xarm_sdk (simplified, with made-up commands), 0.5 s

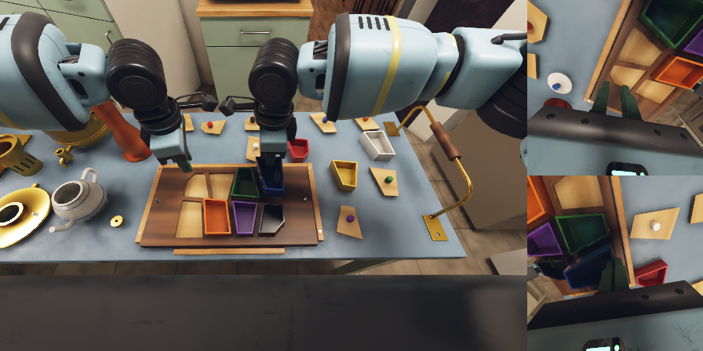R 491 -16 822, 0 1 -100, 100 1 0, 3. L 476 175 828, 1 0 -100, -97 -24 -1, 22. Base. Head 0 58. Camera 210 0 1204, 52 0 -85, 0 -100 0
right.set_servo_cartesian([490.9, -15.7, 821.7, -179.8, -0.5, 90.7])
right.set_gripper_position(20)
left.set_servo_cartesian([476.2, 174.7, 828.5, -179.6, 0.0, -76.2])
left.set_gripper_position(166)
base.move(0.0, 0.0, 0.0)
head.move(0.0, 58.5)

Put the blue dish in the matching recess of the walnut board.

right.set_servo_cartesian([489.6, -17.6, 790.3, -179.7, 0.8, 90.8])
right.set_gripper_position(4)
left.set_servo_cartesian([476.2, 174.6, 828.5, -179.6, 0.0, -76.1])
base.move(0.0, 0.1, 0.0)
head.move(-0.1, 58.4)
